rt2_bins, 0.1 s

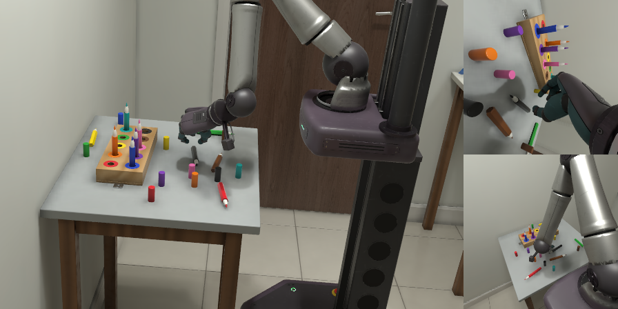R 436 -37 72, 3 -65 -76, 100 6 -1, 12, tips 15 28 124, 15 66 125, 6 43 74, -10 40 66, -21 39 60. Base. Camera 344 1515 790, -1 -90 -44, -100 -3 8

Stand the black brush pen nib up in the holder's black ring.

0 127 129 124 128 128 128 223 128 128 128 128 128 128 128 128 128 128 128 128 128 128 128 128 128 128
